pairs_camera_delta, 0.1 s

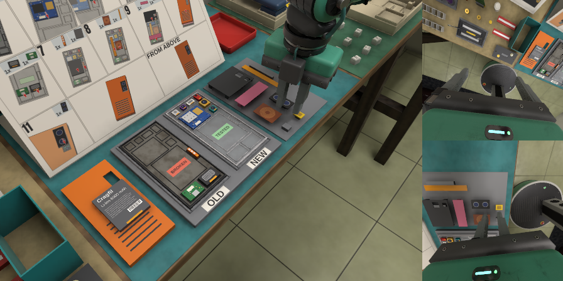R 140 -67 612, -1 65 76, 84 42 -35, 21. L -196 113 208, -1 64 76, 49 -66 56, 110. Camera 467, 1 -64 -77

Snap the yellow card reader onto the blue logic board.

R: position x=+21 y=+1 z=+4 rotation rx=-0.3 ry=+6.5 rz=+7.0 | L: position x=+0 y=+0 z=+0 rotation rx=+0.0 ry=-0.1 rz=+0.1
